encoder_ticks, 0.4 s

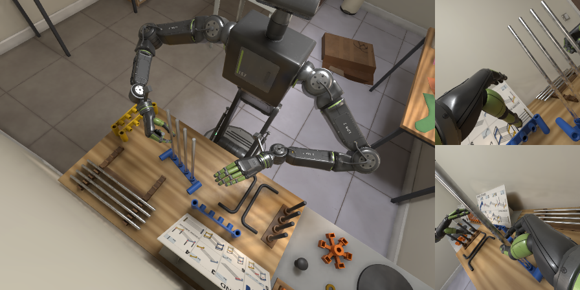R joints 34 64 -51 104 132 -33 1, 444 -153 217, -23 88 -41, 97 25 0, 7, tips 15 31 125, 15 62 126, 7 44 69, -10 41 60, -21 39 56. L joints 50 65 -86 130 -45 -39 107, 458 120 233, 66 -38 -64, -56 32 -76, 96, tips 15 12 123, 21 -106 124, 4 -106 125, -13 -107 122, -28 -104 102. Torso joints 453. Base. Camera 758 176 1037, -43 -17 -89, -55 83 11
2436,2779,1470,3227,3552,1668,2058,7,15,31,125,15,62,126,7,44,69,-10,41,60,-21,39,56,2621,2788,1073,3530,1538,1602,3265,96,15,12,123,21,-106,124,4,-106,125,-13,-107,122,-28,-104,102,453,0,0,2048

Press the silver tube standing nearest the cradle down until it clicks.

2431,2806,1502,3216,3585,1626,2043,8,15,31,125,15,62,125,6,44,72,-10,40,65,-21,39,59,2621,2789,1073,3530,1538,1602,3264,96,15,12,123,21,-106,124,4,-106,125,-13,-107,122,-28,-104,102,453,0,0,2048
